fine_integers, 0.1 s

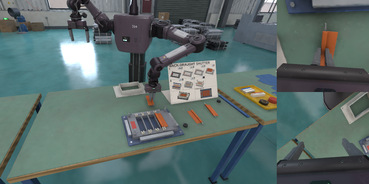R 344 -294 1213, 0 0 -100, 0 100 0, 110. L 359 237 837, -1 0 -100, 39 -92 0, 11. Base. Camera 1224 346 1449, -82 -20 -54, -26 97 3
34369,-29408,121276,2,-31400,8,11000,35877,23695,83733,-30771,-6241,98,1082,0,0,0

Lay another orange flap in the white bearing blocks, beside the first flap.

34380,-29406,121259,3,-31405,11,11000,36728,23678,85030,-30149,-8789,103,0,-25,-3,-2
